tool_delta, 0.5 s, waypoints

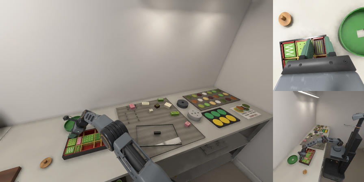R -455 632 468, -68 70 -20, -28 0 96, 36. Base. Head -18 31. Camera 691, 0 51 86, 100 0 0

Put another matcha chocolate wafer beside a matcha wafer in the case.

R498500477500499498500 B500500500
